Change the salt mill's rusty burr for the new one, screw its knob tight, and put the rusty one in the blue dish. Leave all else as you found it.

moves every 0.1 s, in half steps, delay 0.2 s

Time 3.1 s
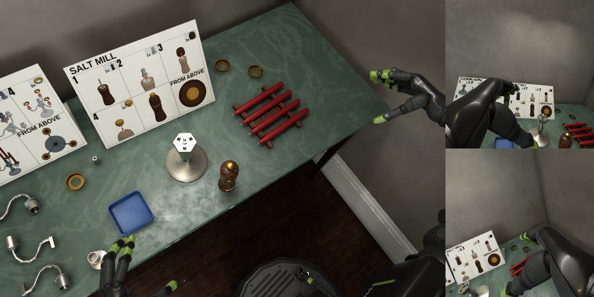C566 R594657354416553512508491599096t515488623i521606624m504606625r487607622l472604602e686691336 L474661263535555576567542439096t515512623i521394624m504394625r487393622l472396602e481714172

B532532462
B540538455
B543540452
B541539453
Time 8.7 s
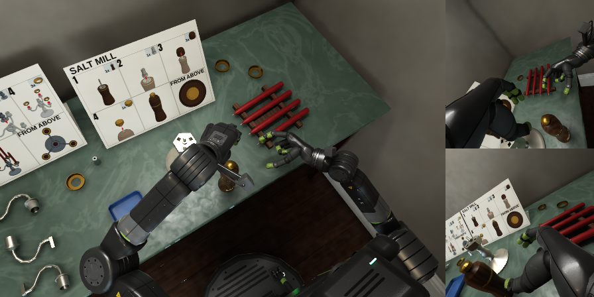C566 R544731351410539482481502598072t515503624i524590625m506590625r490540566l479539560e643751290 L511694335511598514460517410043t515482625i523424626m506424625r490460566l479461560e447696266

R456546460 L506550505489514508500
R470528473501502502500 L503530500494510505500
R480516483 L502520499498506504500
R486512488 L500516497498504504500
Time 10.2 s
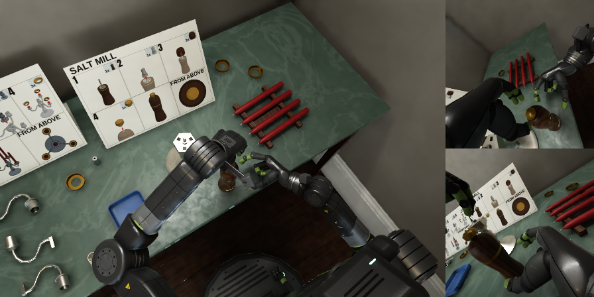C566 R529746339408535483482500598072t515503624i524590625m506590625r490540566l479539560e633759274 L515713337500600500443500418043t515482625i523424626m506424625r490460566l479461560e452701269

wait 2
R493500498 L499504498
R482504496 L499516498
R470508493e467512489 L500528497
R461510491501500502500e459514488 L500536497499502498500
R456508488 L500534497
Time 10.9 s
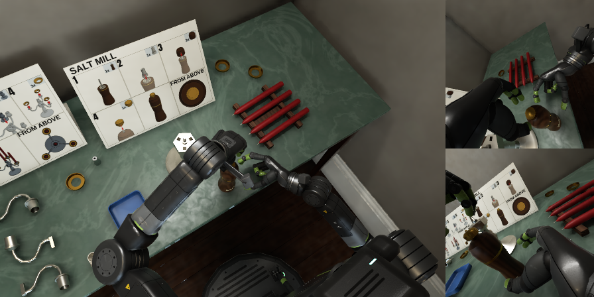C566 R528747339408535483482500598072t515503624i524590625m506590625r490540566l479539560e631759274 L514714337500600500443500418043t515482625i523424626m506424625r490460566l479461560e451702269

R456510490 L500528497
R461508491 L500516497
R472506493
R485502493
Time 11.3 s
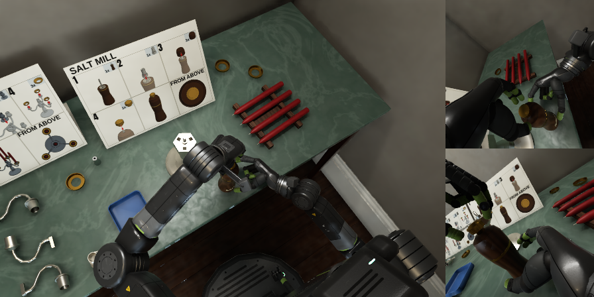C566 R521748337407534483482500598072t515503624i524590625m506590625r490540566l479539560e623762272 L514720337500600500443500418043t515482625i523424626m506424625r490460566l479461560e451706267

hold
hold
R500500500i500499500m500499500 Lt500499500i500502500m500501500
Rt500505500i500495500m500495500 Lt500494500i500506500m500505500
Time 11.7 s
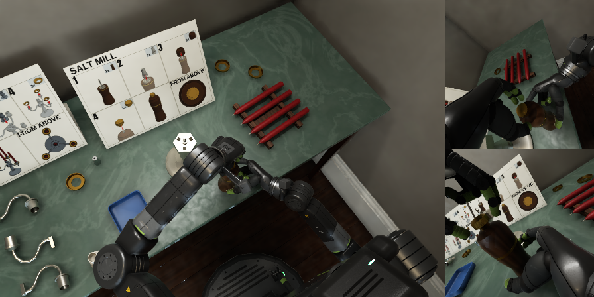C566 R516750336407534483482499598072t515503624i524590625m506590625r490540566l479539560e619763271 L514722337500600500443500418043t515482625i523424626m506424625r490460566l479461560e451707267

hold
Ri500495500m500495500 Lt500499500i500502500m500502500
Rt500504500i500495500m500495500 Lt501491498i500505499m500504499r500500499l500500499
Rt500504500i500495500m500495500 Lt500499500i501500500m500502500r500499500l500501500
Rt500504500i500495500m500495500 Lr500500501
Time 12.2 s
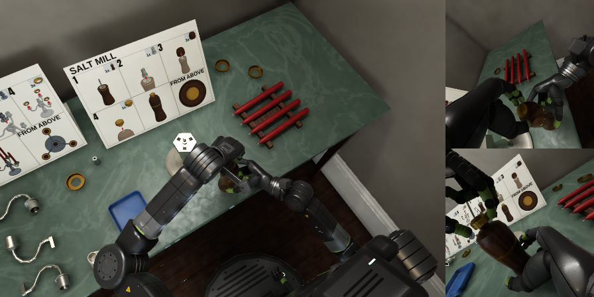C566 R516750337407534483482499598063t515507624i523585625m506586625r490540566l479539560e619763271 L514722337500600500443500418034t515477625i523429626m506428625r490460566l479461560e451707267

Rt500504500i500495500m500495500 Li500498500r500500501
Rt500504500i500495500m500495500
Rt500504500i500495500m500495500 Ll500499500
Rt500504500i500495500m500495500
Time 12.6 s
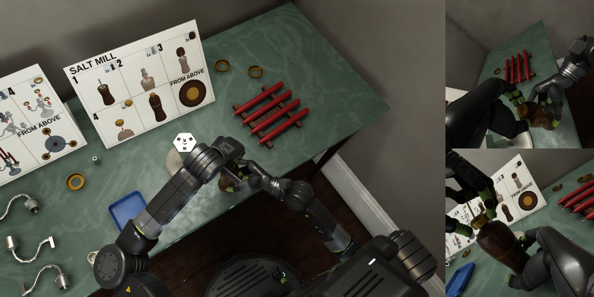C566 R516750337407534483482500598053t515512624i523579625m506580625r490540566l479539560e619763271 L514722337500600500443500418031t515476624i524430626m506430625r490460566l479462560e451707267

Rt500504500i500495500m501500500
Rt500504500i500501500m500501500
Rt500505500i500502500
Rt500501500
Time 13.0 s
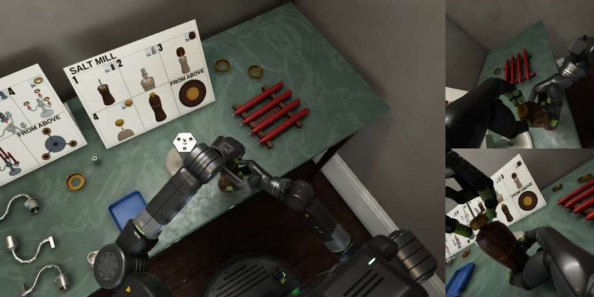C566 R516750337407534483482499598043t515516624i524574626m506576626r490540566l479539560e619763271 L514722337500600500443500418032t515476625i523430625m506430625r490460566l479461560e451707267

Rt501513498i499491499m500492498r500500499l500500499
Rt502526493i499484497m500486496r500500497l501500497
Rt503534488i498480495m500482494
Rr500500497l501501497
Rt503535488i498481495m499482494r500500497l501500497
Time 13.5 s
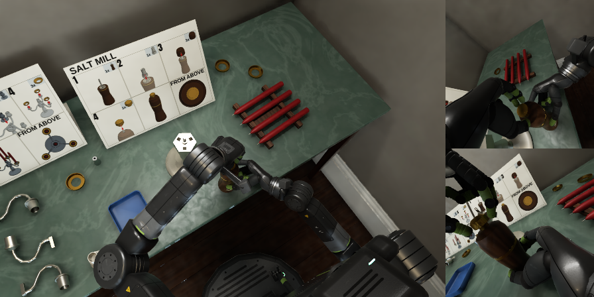C566 R516750337407534483482500598039t515520624i523574625m506575625r490540565l479539559e619763271 L514722337500600500443500418032t515476625i523430625m506430625r490460566l479461560e451707267

hold
Rr500500497l500500498
hold
Rr500501497l500500498
Lt500496500i500503500m500503500
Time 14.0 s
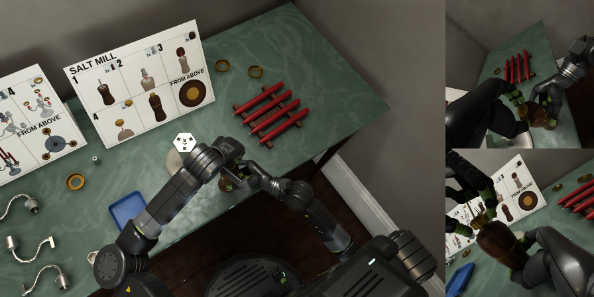C566 R516750337407534483482500598038t515521624i523573625m506574625r490540561l479539554e619763271 L514722337500600500443500418032t515476625i523430625m506430625r490460566l479461560e451707267

Rr500501498l500501498 L502498499501498502500t500494500i500505500m500505500
L502498499501496502500m500505500
L504498499t500495500i500505500m500505500
Rr500501499l500501499 L504498499500498500500t500500499i500503500m500505500
L503498498500498500500t501488496i499505498m500504498r500500498l500500499
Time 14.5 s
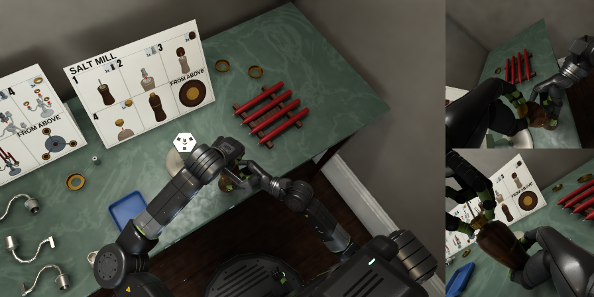C566 R516750337407534483482499598038t515521624i523573625m506574625r490541557l478540552e619763271 L515722337500600500444500417022t515472625i524434625m506435625r490460566l479461560e451707267

L502500499500486500500t503476492i499510497m500508496r500500497l501500497
Rm499483495r499501499l500501500 L500500497498450501500t504468488i498514495m500511494
L502498496500410500500t503479493i499510497m500507497r500500497
L503498498500388500500i498511497m499508497r500500497l501500497
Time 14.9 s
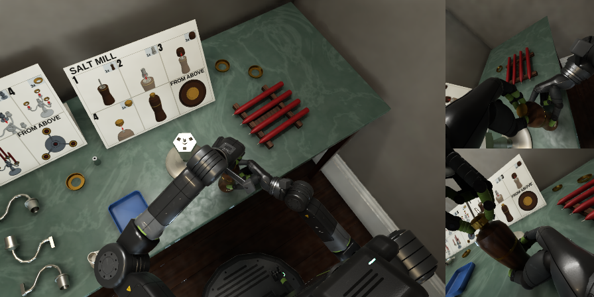C566 R516750337407534483482499598038t515521624i523573625m506574625r490542556l478541551e620763271 L515722337500600500450500413017t514469624i524435625m506438624r490460564l479461558e451707267

L504498499501382502500t506477492i498513496m499510496e540462550
L504498499501380502500t506474490i498514495m499511495r500500497e541418559
R499498498 L503498500501380502500t507473489i498515495m500512495r500500497l500500498e546386563
L500498500501380502500l500500498e560384560
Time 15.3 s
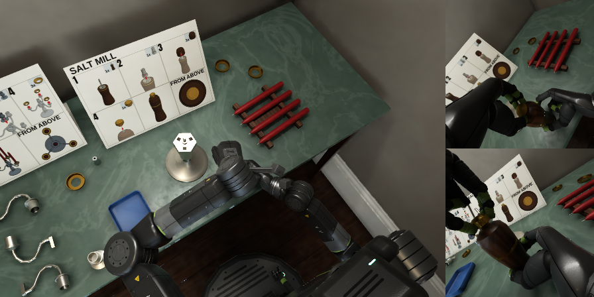C566 R516750337407534483482499598038t515521624i523573625m506574625r490542556l478542551e620763271 L515722336500600499510499401017t513468624i524435625m506438624r490460561l479461555e456704273

L498498501498380501500m500511495r500499497l500500498e572388554
L500498500498380501500e582384544
L498498501500380503500e591390535
L498498501501382502500t508473489r499499499l500499499e592406527
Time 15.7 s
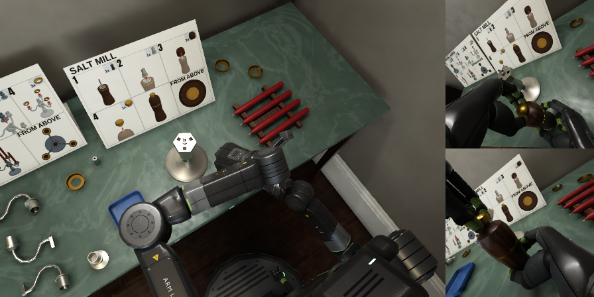C566 R516750337407534483482500598038t515521624i523573625m506575625r490542556l478542551e619763271 L516722336500600500579500439016t513468624i524436625m506438624r490460558l479460553e467683284

R499498498500500500500t502534488i499480495r500501500e500502497 L498496501501380502500e589430519
L497498500500382500500e582452514
L497496500500392500500i497515495r500498499l500499499e570470511
L498496501502430499500
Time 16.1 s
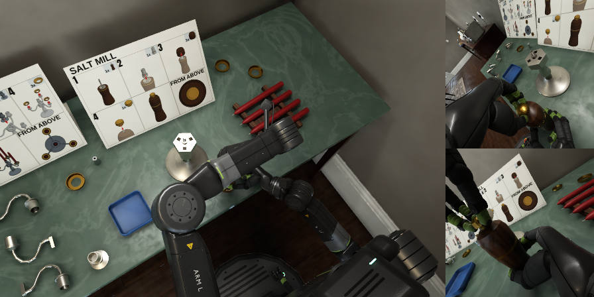C566 R516750337407534483482500598038t516521624i524573626m506575625r490543556l478542551e619763271 L516722337499600500597501524016t514468624i525435625m506438624r490459557l478460552e484664289

hold
hold
L498496497500498500500
Lt506481493i498512496m499507497l500499500
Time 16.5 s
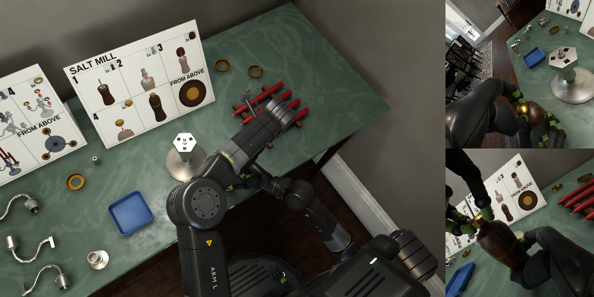C566 R516750337407534483482500598038t516521624i524573626m506575625r490543556l478542551e619763271 L516722337499600500580501560016t514468624i524435625m506438624r490457556l478459551e493661291

L499498498t506482493
Lt506482494i498511497m500506498
Lt502491498i499506499m500503499
L499498498500502500500t499500500i500501500m501500500l500501500
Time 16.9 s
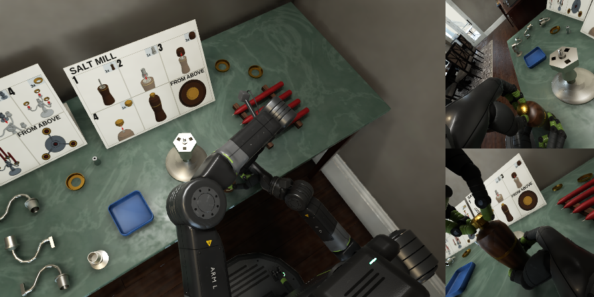C566 R516750337408534483482500598038t516521624i524573626m506575625r490543556l478542551e619763271 L516722337499600500579501561017t515468624i524435625m506438624r490457556l478458551e493661291

L500498497t499501500i500499500m500499500
L499498496500504500500t500501500i500498500m500498500
Rt501534489 L499498496499532498500t500501500i500498500m500497500e484496495
L498498497499576498500t500503500i500497500m500496500e458502491
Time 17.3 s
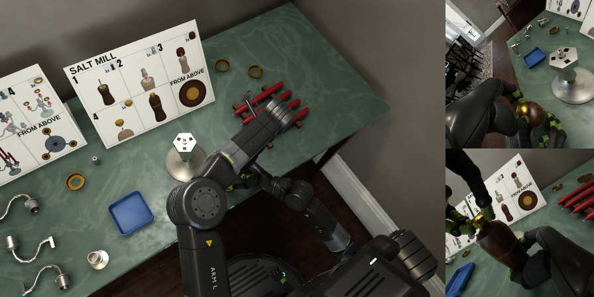C566 R516750337408534483482500598038t516521624i524573626m506575625r490543556l478542551e619763271 L516722337499600500580501560020t514470624i524433626m506437625r490457556l478459551e493661291

L498498497499608498500t500504500i500497500m500496500e438508486
R499498498 L498498497500620500500i500499500
L498498497500622500500i500501500r500502502l501501502e422490468
L498498497500622500500t501501500r500503504l501501503
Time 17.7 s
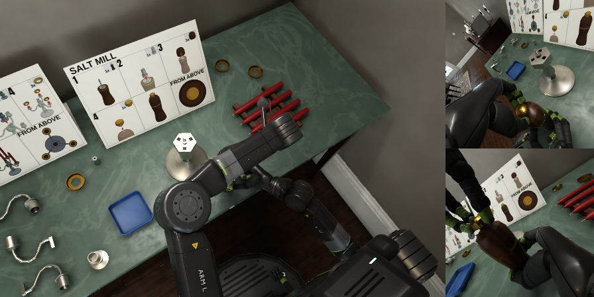C566 R516750337407534483482500598038t515521624i524573626m506574625r490543556l478542551e619763271 L516722337500600499599501512028t514474624i524430626m506432625r490457556l477459551e486661289

L498498497499622498500r500502506l501502504
L498498497499622498500m500499501l501501505
L498500497499622498500t500501500i499500500r500500503
L496500498499622498500r500500502l500500503
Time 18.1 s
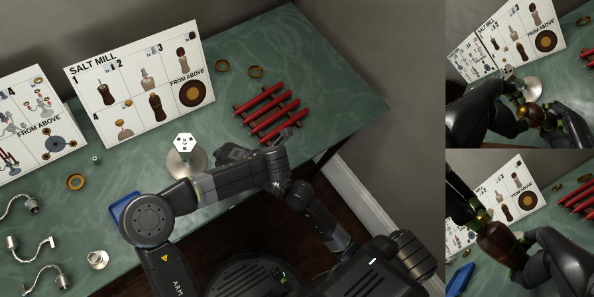C566 R516750337407534483482500598038t515521624i524573626m506574625r490543556l478542551e619763271 L516722336499600500576500435028t515475624i524431626m506432625r490460561l478460554e470660282

L497500500499616498500r500500502l500500502
L497498500499610498500r500500502l500500502e433530443
L498500501500602497500r500500502
L498498501500596497500r500500502
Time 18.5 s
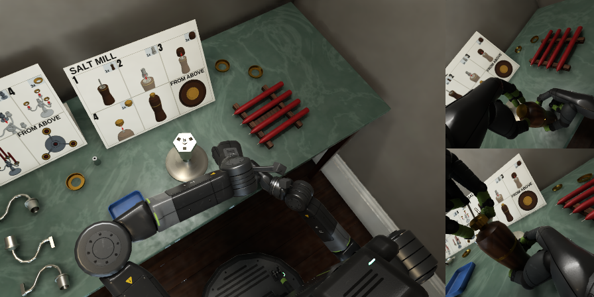C566 R516750337407534483482500598038t515521624i524573626m506574625r490543556l478542551e619763271 L515722336499600499504499400030t515476624i523431626m506431626r490460564l478461558e452664270

L498500501499590498500
L500498503499588498500
L500500503499590498500
L500500503499592498500
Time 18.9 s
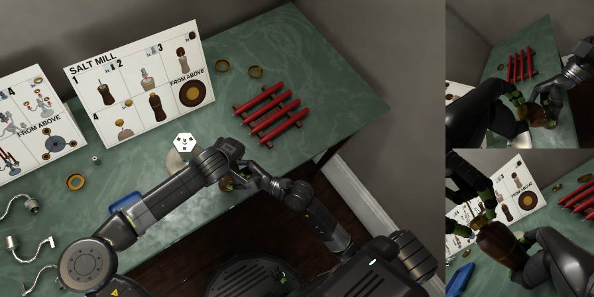C566 R516750337407534483482500598038t514521624i524573626m506574625r490543556l478542551e619762271 L515722336499600500443499418030t515476624i523431626m506431626r490460566l478461559e445669263

L501500502499598498500
L503498500499608498500
L503498500500616500500
L503498500500622500500
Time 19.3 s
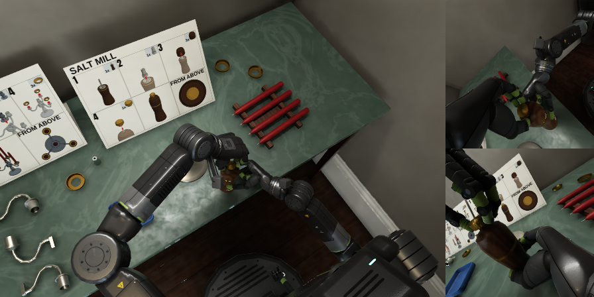C566 R516750337408534483482500598038t514521624i524573626m506574625r490543556l478542551e619762271 L515722337499600500405499468030t515476624i523431626m506431626r490460566l478461559e447680268

L502498499500594500500
L502498499500550500500
hold
hold
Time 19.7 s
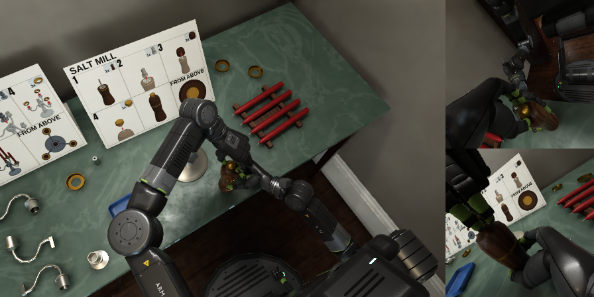C566 R516750337407534483482500598038t515521624i524573626m506574625r490543556l478542551e619762271 L516722337501600500407500536030t515476624i523431626m506431626r490460566l478461559e462684280

hold
L499498498498498501500t500497500i500504500m500504500
Lt500496500i500506500m500506500
L498498497501496502500t500496500i500506500
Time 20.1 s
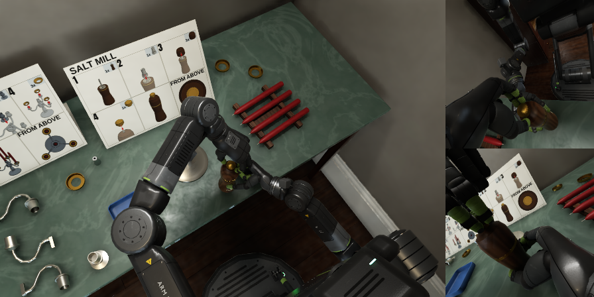C566 R516750337407534483482500598038t515521624i524573626m506574625r490543556l478542551e619762271 L515722337500600500408500539030t515476624i523431626m506431626r490460566l478461559e463684282

L496498495501496502500t500496500i500501499m500505499
Lt500498499i500504499m500502499e493492498
Rt503535488 L498500497500490500500t501490497i499508498m500505498r500500498l501500499
L499500498500452500500t502483495i499512497m500508497r500500497l501500497
